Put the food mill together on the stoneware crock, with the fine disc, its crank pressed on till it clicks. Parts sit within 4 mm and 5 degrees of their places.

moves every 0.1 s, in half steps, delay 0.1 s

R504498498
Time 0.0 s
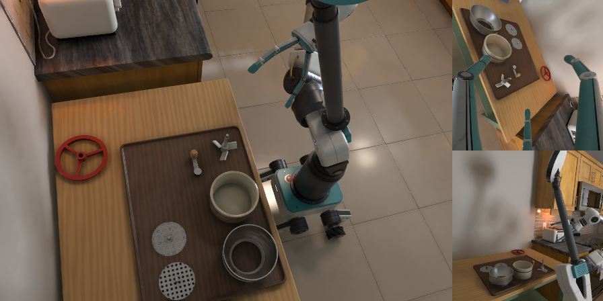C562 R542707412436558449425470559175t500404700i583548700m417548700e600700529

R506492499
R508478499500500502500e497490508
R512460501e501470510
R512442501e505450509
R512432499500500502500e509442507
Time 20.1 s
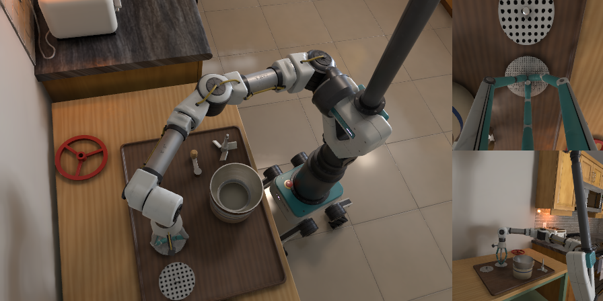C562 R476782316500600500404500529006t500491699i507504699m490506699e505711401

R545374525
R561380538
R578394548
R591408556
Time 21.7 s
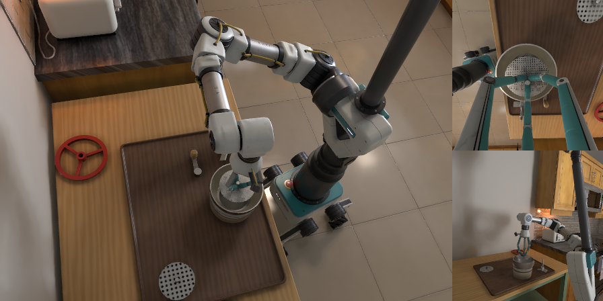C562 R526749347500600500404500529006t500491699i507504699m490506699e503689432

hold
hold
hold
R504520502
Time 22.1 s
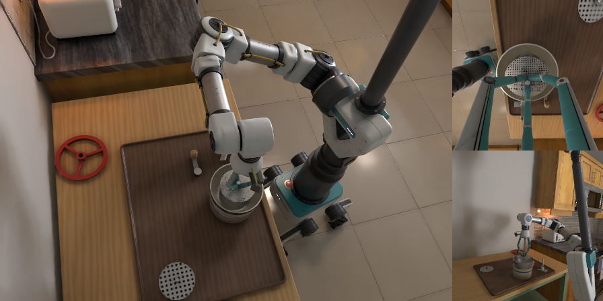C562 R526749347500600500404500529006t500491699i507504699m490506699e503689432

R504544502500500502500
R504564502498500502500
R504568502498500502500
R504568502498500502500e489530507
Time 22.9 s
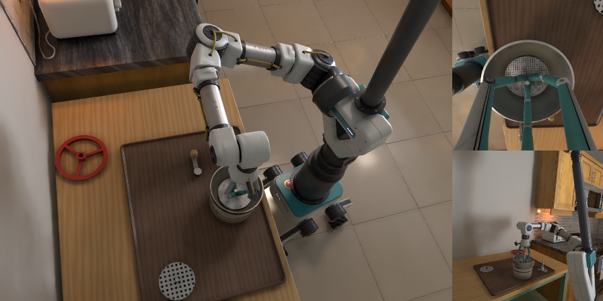C562 R526767348498600499404498529006t500491699i507504699m490506699e500696433

R504526500
R504516500
Rt500511497i485492494m517489493
hold
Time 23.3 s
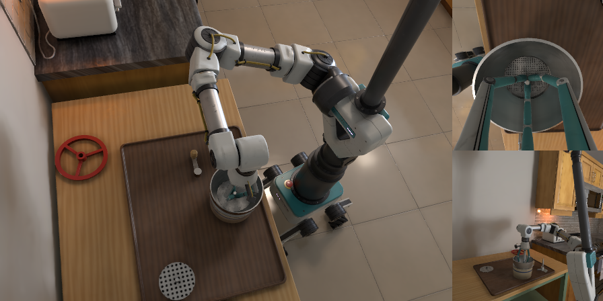C562 R526772348498600499404498529006t500491699i507504699m490506699e499699433

hold
Rt500506498i492496497m508494497
R502498500t500500499i500499500m500500501
R502496500t500499500i501500500m499500500
R502492500t500498500i501501500m499501500
R504470500500500502500t500498500i501501500m498501500
R504440504498500504500t500501499i499500499m501500499
R504410516497500508500t500496500i505503500m496502500
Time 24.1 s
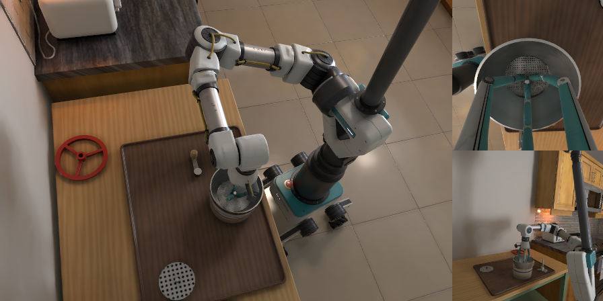C562 R526769348498600499404498529012t500488699i509506700m488507700e500699433

R502396534495500511500t500492500i509505500m493504500e515448545
R499402563493500511500m494503500e512456575
R496420587493500511500t500495500m497502500e513468599
R494450609493500511500e510490624
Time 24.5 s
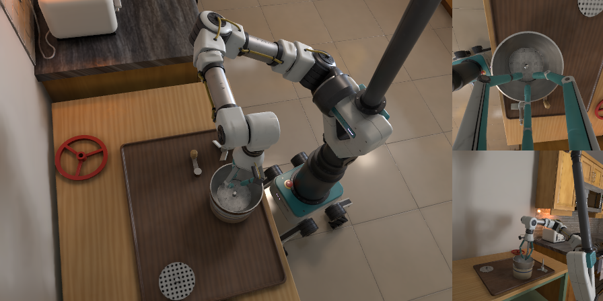C562 R526753354492600495405494529027t500480699i517510700m482510699e502691439

R493476621493500511500e511510636
R494500625493500511500e516524641
R492516626495500511500
R492528624495500511500
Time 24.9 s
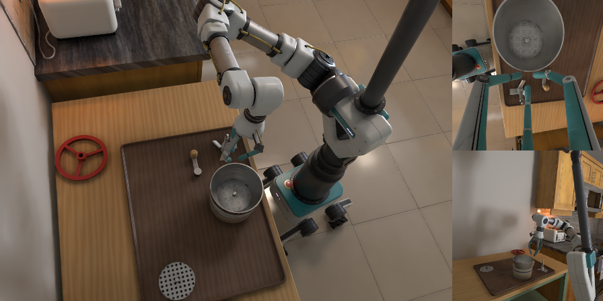C562 R523750374486598490405489530028t500479699i518511700m482510700e504690461

R495536617495500511500
R495538601495500511500
R497532581497500508500
R500520550
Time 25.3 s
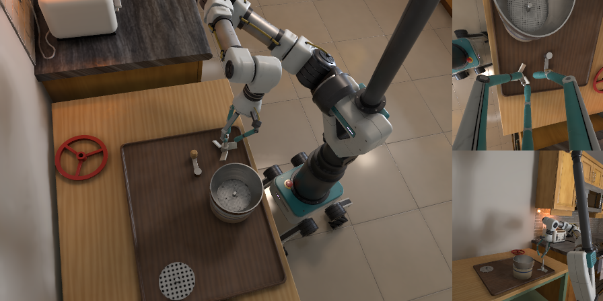C562 R522756393479597486406484530028t500479699i518511700m482510700e509698484

hold
R503502506
hold
hold
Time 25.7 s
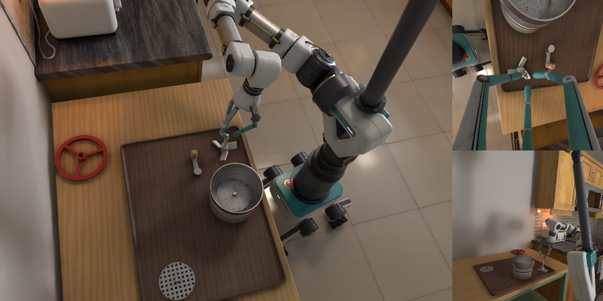C562 R521758398478597486406483530028t500479699i518511700m482510700e512702491

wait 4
R502496498
hold
hold
hold
R498522498
R496544496e502520514
R496558498
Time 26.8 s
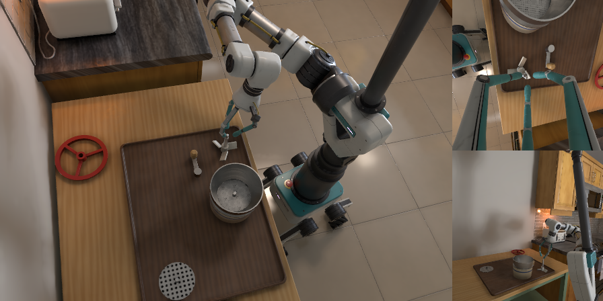C562 R521758398478597486406483530028t500479699i518511700m482510700e512702491

R498556498
R502546500
R504536500t500502500i497498500m502498500
R504524500t500504500i495497500m504497500
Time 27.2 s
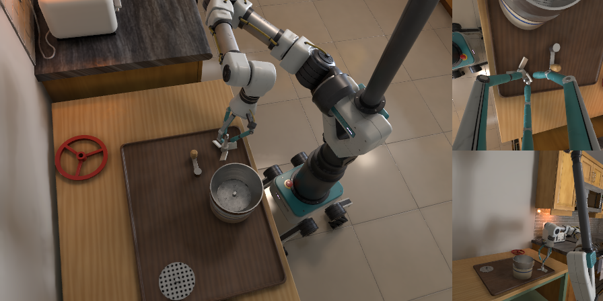C562 R520768398478597487406483530028t500479699i518511700m482510700e512706492

R504514498m504497500
Rt500504500i495497500m505498500
Rt500504500i495497500m505498500
Rt500504500i495497500m505498500
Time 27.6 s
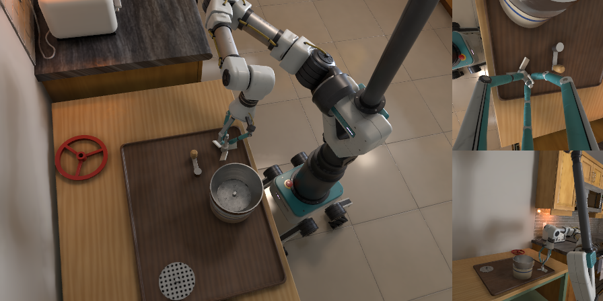C562 R520771398478597486406483530018t500484699i513508700m487507700e511707492

Rt500504500m504497500
Rt500501500i498499499m502498499
Rt500505498i493496496m508495496
Rt500509496i487492494m513492494
Rt500512495i485491493m516490493
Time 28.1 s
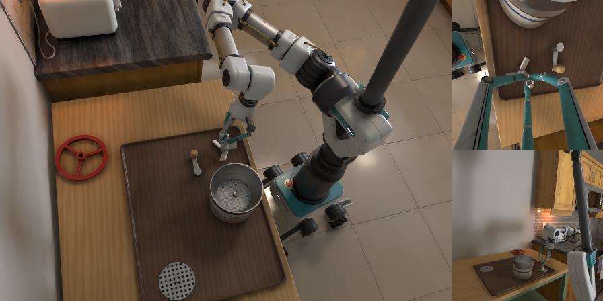C562 R520771398478597486406483530011t500487699i508505699m490506700e511707492

R502478500t500508498i491495497m510494496
R502446500t500507498
R504410496500494502500m510493496e511470507
R505382491500488502500e512456499
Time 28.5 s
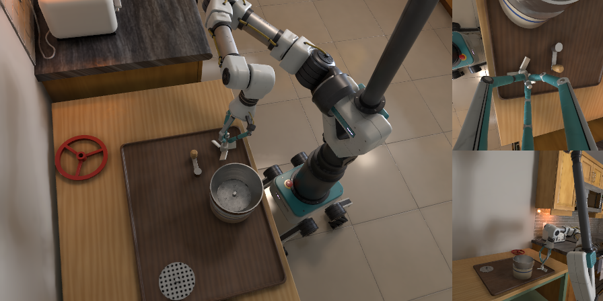C562 R520769398478597486406483530009t500487699i507505699m491506699e511707492

R506368481500484500500t500509497i490494496m511492495
R507364471500480500500t500510497i488493495m513491495
R507368453500480500500t500511496i487492494m514490494
R511376436500480500500e491438437
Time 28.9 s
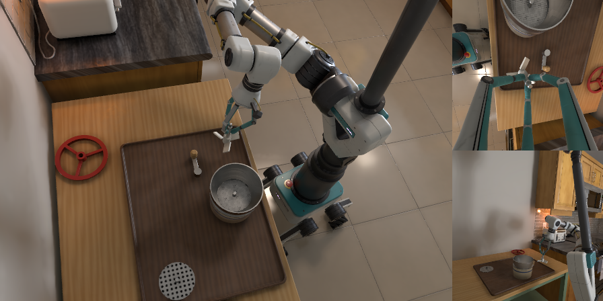C562 R520748395479597484404483523009t500487699i507504699m491506699e512698489

R515392414500480500500
R515410396500480500500
R517436379500478500500
R518462369500478502500e483462383
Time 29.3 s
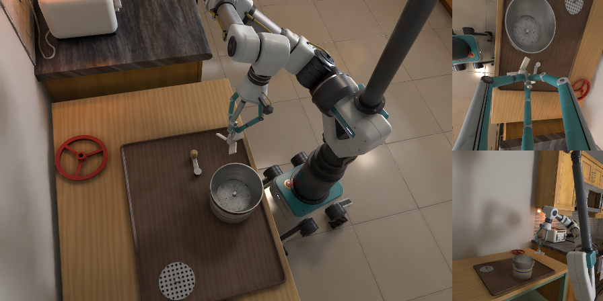C562 R522730383481597482402483511008t500488699i507504699m491506699e510687475

R519490367500480502500e485474383
R519514367498480502500e488486389
R517536383498482500500e486504407
R512552410498484500500e485518433
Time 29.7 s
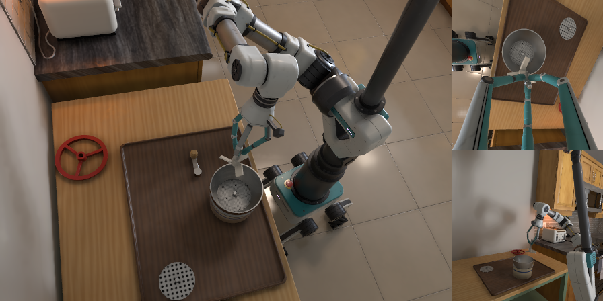C562 R524726360483597481401483499008t500488699i507504699m491506699e507681454

R508548445498488500500
R507530473
hold
R504502498
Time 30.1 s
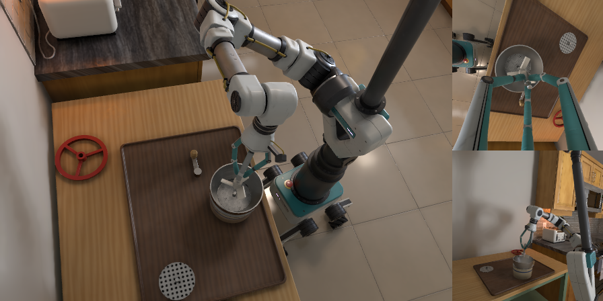C562 R526734348485597479402483491008t500488699i507504699m491506699e505683444

Rt500511496i488492495m514489493
hold
hold
hold
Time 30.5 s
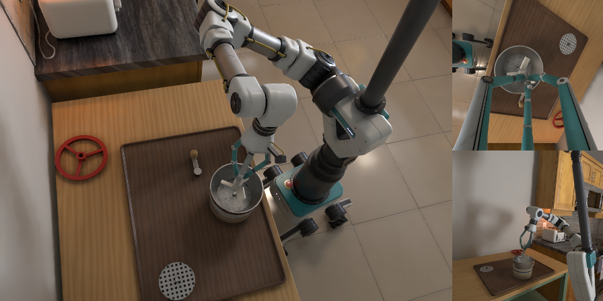C562 R526735348485597479402483491008t500487699i507504699m491506699e505683444

R504522498504500500500
R504546496506500499500
R503566494508500499500
R503570494508500497500
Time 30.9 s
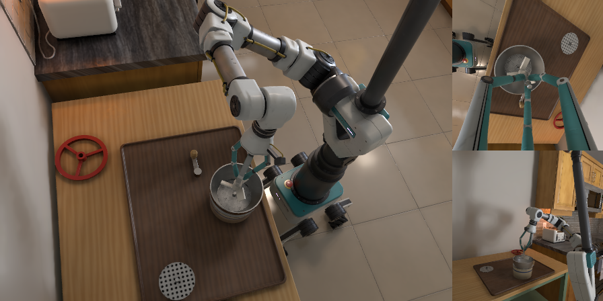C562 R526738348485597480402483491008t500487699i507504699m491505699e505684443

R504562496508500497500
R504554498e489520493
R502542498504500500500
R504534500t500512496i488493495m513489494
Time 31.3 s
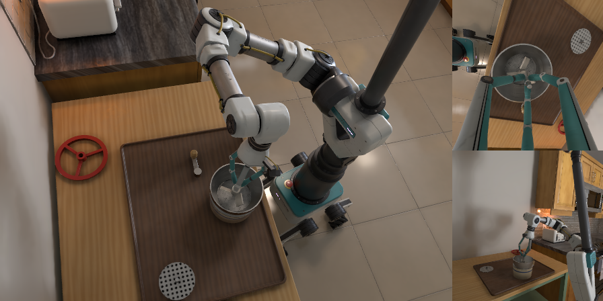C562 R526749347487598485402485490008t500487699i507504699m491505699e503689440

R504528500
R504526500
R502518500
hold
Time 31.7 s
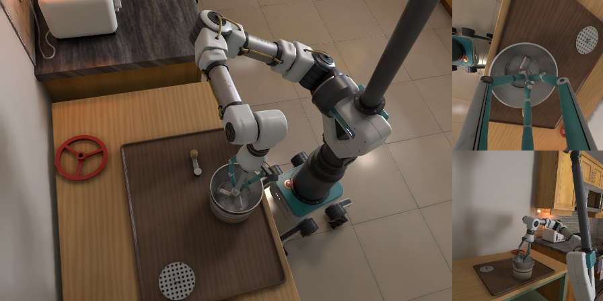C562 R526755348487598485402485490008t500487699i507504699m491505699e502691440

hold
Rt500509497i491494496m510491495
R502498500t500503499i497498499m503497499
Rt500499500i501500500m499500500
R502492500t500499500i501501500m499501500
R502468500t500498500i502501500m498501500
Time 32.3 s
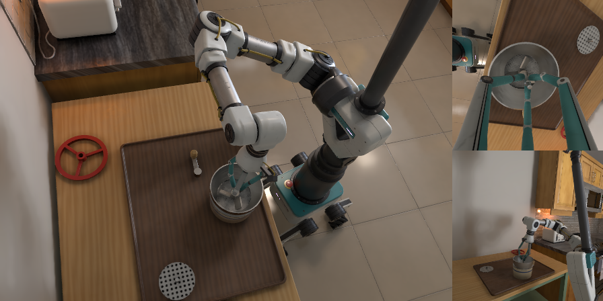C562 R526756348487598485402486490011t500486699i508505699m489506699e502691440

R500440500t500498500i502501500m498501500
R490414503500502502500t500494500i506504500m495503500
R471408509500506502500t500497500i505503500m497502500
R436432519498512502500t500492500i509505500m493504500
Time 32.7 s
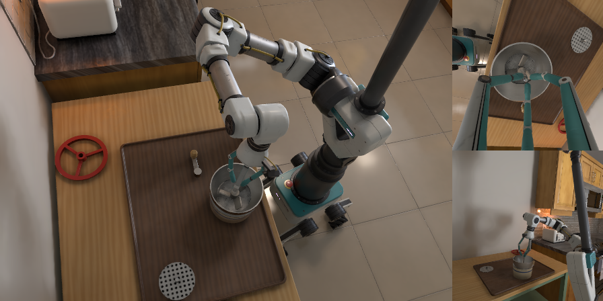C562 R525746348487598485402485491020t500481699i512507699m486508699e503688440

R407466529496518500500t500490500i511506500m491505500e498508555
R385498535496520502500t500492500e493522563
R377514538496522502500m495503500e492530557
R375524538498522504500e490532553
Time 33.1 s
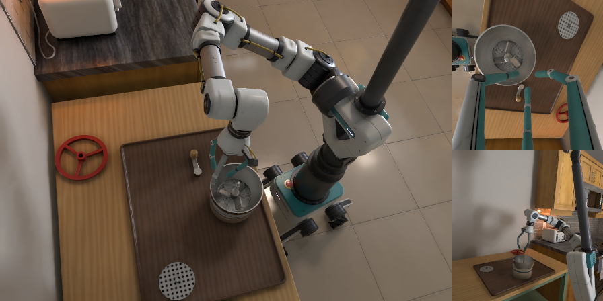C562 R509741353485598485401485500042t500472699i523513699m477513699e503688448

R375528538498522502500e493532549
R377532536496520504500
R377534538496520504500t500500501
R377536538496522504500
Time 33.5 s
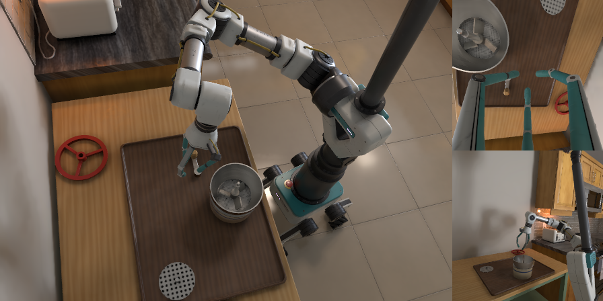C562 R487746359482597486402484513043t500472699i524514699m476514699e502693456

R377536538498522504500
R379536536498522504500
R381538535496522504500
R379540536496522504500
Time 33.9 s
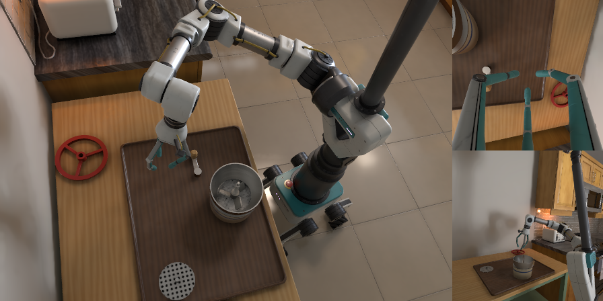C562 R466753366479597487405483525043t500472700i524514699m476514699e501698460

R379542538496522502500
R379542538496520502500
R381542535496520504500
R381542535496522504500e492522485
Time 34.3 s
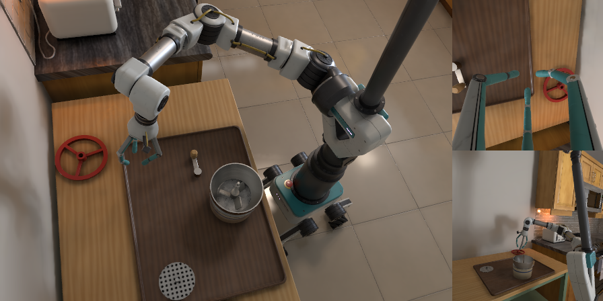C562 R445760372477596487409483537043t500472700i524514699m476514699e500703461

R383544535496522504500
R381544535498522504500
R381546535498522504500
R383548535498522504500
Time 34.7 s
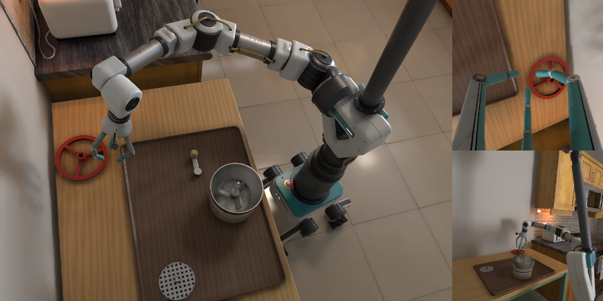C562 R424768378474596489414483549043t500472700i524514699m476514699e498707458

R387550535496520504500
R403548531497518506500
R424542525499516506500
R453526515498510504500
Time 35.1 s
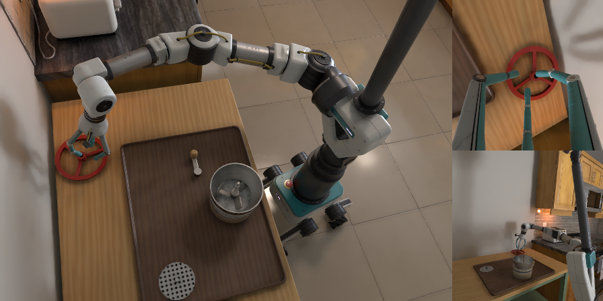C562 R405777384472596491421482559043t500472700i524514699m476514699e496712448

hold
hold
hold
R504498498
hold
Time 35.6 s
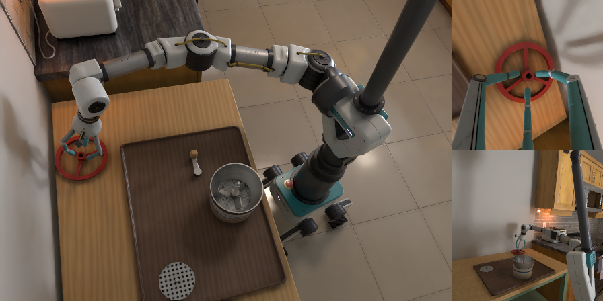C562 R401779386471595491423482561043t500472700i524514699m476514699e496715445

hold
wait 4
R506496499
hold
hold
